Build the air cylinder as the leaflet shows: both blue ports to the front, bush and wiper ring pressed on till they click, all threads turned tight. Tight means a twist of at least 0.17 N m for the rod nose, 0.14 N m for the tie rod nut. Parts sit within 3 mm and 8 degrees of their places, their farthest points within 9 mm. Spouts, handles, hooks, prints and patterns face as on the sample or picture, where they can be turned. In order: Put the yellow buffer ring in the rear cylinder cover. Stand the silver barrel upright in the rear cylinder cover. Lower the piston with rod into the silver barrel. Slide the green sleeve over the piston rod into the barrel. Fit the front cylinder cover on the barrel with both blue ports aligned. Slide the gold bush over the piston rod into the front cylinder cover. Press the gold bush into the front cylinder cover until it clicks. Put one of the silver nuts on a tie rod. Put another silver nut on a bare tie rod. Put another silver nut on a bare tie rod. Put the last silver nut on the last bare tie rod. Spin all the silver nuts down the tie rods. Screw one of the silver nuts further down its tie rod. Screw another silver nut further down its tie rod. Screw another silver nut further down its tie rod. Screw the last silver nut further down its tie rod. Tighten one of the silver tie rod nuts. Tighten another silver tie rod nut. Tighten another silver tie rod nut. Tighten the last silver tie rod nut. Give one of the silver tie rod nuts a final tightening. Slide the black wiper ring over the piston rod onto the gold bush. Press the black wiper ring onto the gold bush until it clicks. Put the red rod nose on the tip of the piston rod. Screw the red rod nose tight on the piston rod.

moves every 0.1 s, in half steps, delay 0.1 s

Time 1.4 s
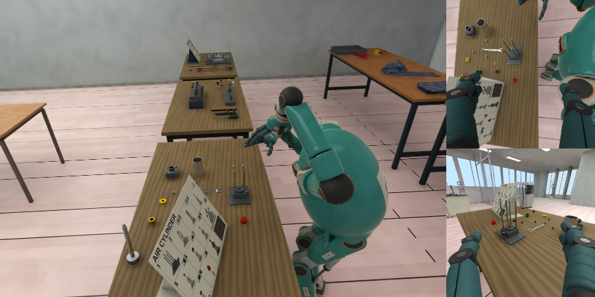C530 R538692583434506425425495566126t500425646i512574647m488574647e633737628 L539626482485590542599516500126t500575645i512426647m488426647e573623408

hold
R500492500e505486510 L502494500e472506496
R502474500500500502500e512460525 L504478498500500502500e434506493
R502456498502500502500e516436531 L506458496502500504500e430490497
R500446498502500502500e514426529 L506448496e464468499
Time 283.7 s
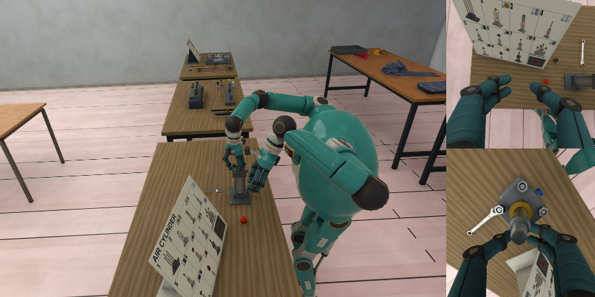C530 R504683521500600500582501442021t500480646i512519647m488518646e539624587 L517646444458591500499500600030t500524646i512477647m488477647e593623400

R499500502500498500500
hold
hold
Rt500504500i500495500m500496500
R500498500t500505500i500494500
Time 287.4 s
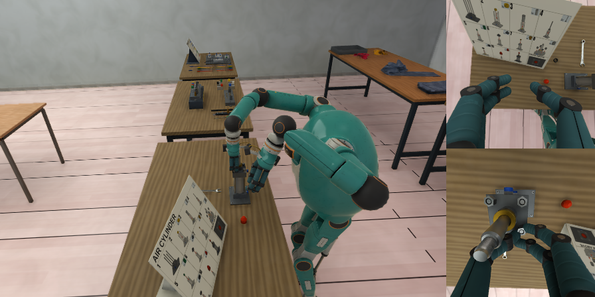C530 R503683522500600500509500400000t500491644i512512647m488495641e539622588 L517646445458591500499500600030t500524646i512477647m488477647e593623400

hold
Rt500527483i500471484
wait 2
R500498500t500516492i500483492m500494496
Rt500502500i500498500m500499500
Rt500499500i500501500m500501500
Rt500498500i500502500m500502500
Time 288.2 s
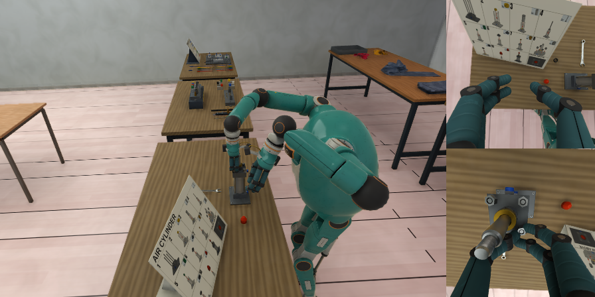C530 R503683522501600500512500401000t500490645i512513647m488496642e539622588 L517646445458591500499500600030t500524646i512477647m488477647e593623400

Rt500497499i500503499m500503499
R500496500t500493500i500506500m500512502
R500478500i500506499m500516504
R498462499499498502500t500495501i500503500m500516505
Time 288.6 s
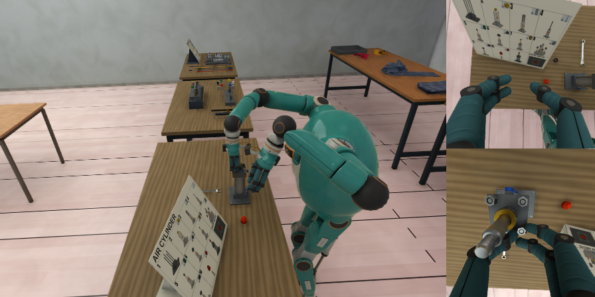C530 R503683522501600500512500401005t500486644i512517647m488500641e539622587 L517646445458591500499500600030t500524646i512477647m488477647e593623400

R494464500499490502500i500500499m500511504
R492474499500480500500i500499500m500507502
R490484499501472498500t500499500
R490490499501464498500
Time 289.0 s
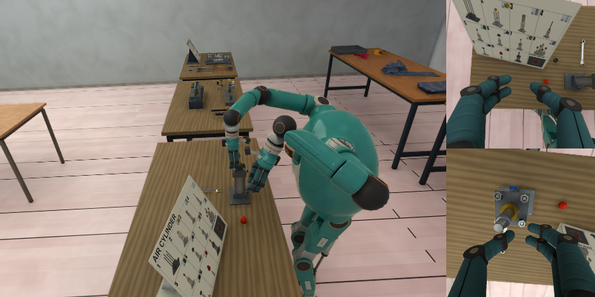C530 R502676522500600500520500402019t500481645i512519646m488516646e540619587 L517646445458591500499500600030t500524646i512477647m488477647e593623400

R488492498500456500500t500499500
R484488497500448500500m500501500
R482486498502442501500
R480488498502438501500
